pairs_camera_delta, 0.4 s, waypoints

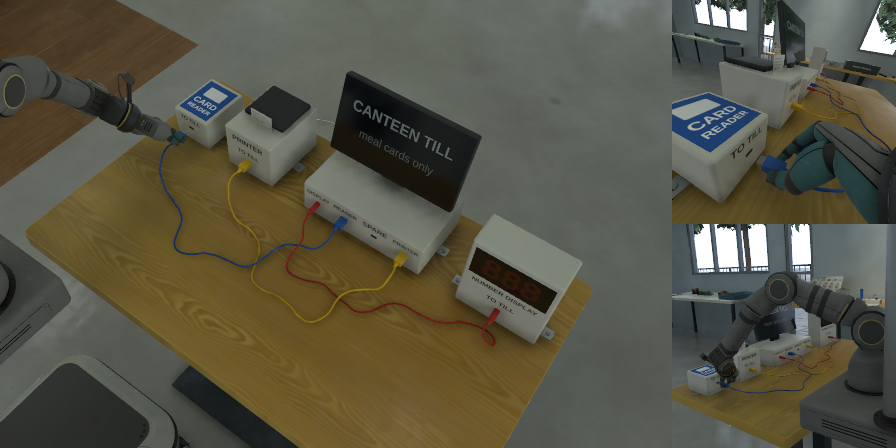R -365 -199 1535, 27 13 95, 83 47 -30, 5, tips 13 27 104, 13 52 105, 6 38 53. Base. Camera 1913, 4 -60 -80

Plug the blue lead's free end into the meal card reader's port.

position x=+2 y=-2 z=+2 rotation rx=+0.3 ry=-0.1 rz=-0.2 grip=-5 thumb thumb_x=+0 thumb_y=+6 thumb_z=-2 index index_x=+1 index_y=-7 index_z=-2 middle middle_x=+0 middle_y=-1 middle_z=+1 | base forward=+0 left=+0 turn_left=+0.0
